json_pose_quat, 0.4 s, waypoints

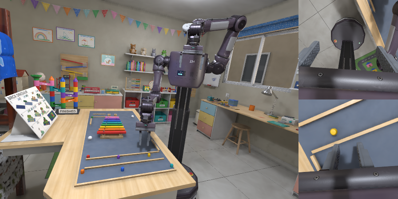R 573 -164 67, 25 8 -97, 31 -95 0, 33. L 375 27 523, 0 0 -100, 0 -100 0, 110. Base. Camera 1313 32 484, -95 -24 -20, -27 96 10
{"right": {"position": [0.573, -0.164, 0.067], "rotation": [0.020, -0.979, -0.157, -0.130], "gripper": 0.033}, "left": {"position": [0.375, 0.027, 0.523], "rotation": [0.000, -1.000, 0.000, 0.001], "gripper": 0.110}, "base": [0.000, 0.000, 0.000]}

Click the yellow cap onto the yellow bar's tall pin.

{"right": {"position": [0.595, -0.123, 0.066], "rotation": [0.033, -0.959, -0.250, -0.126]}, "left": {"position": [0.375, 0.027, 0.522]}}
